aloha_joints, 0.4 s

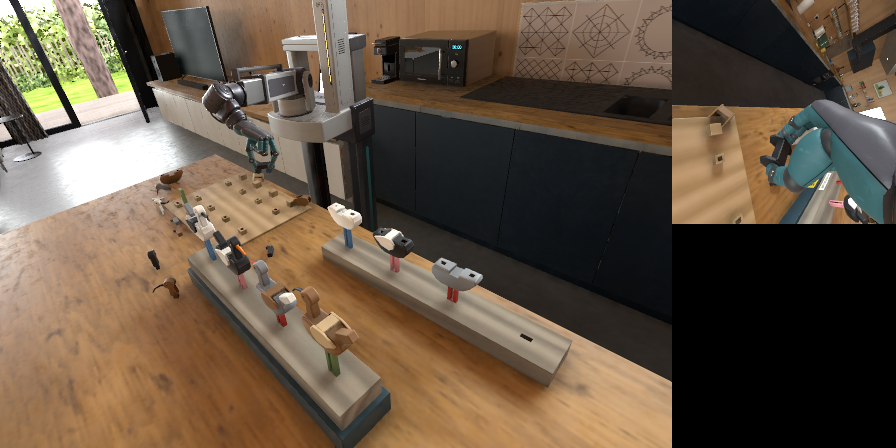R joints -28 99 113 40 -86 -98, 544 396 1109, 23 18 -95, -52 85 4, 35, tips 16 19 122, 23 69 123, 7 70 123, -8 28 65, -17 31 56. Torso joints 709. Base. Camera 1140 1282 1541, -58 -60 -54, -66 74 -11
[-0.486, 1.725, 0.113, 0.700, -1.493, -1.704, 0.38, 0.016, 0.019, 0.122, 0.023, 0.069, 0.123, 0.007, 0.070, 0.123, -0.008, 0.028, 0.065, -0.017, 0.031, 0.056, 0.709, 0.000, 0.000, 0.000]

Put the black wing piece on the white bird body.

[-0.487, 1.724, 0.114, 0.699, -1.492, -1.703, 0.22, 0.016, 0.030, 0.120, 0.023, 0.064, 0.122, 0.006, 0.063, 0.121, -0.008, 0.029, 0.064, -0.016, 0.031, 0.057, 0.709, -0.003, 0.076, 0.000]
